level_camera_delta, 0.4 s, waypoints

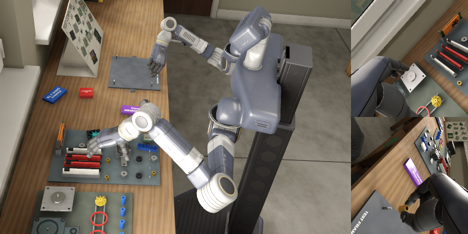R 28 1209 1667, -37 93 -4, 10 0 -100, 2, tips 15 35 124, 16 59 125, 6 45 62, -10 42 56, -22 42 51. L -98 1046 979, 0 100 0, 98 0 -20, 96, tips 15 12 123, 21 -106 124, 4 -106 125, -13 -107 122, -28 -104 102. Base. Camera 1293, 7 66 75, 99 -11 0

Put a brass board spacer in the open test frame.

R500516501500476500498t501511497i502490497m500499501r500500500l500500500 L500500500 B500500500
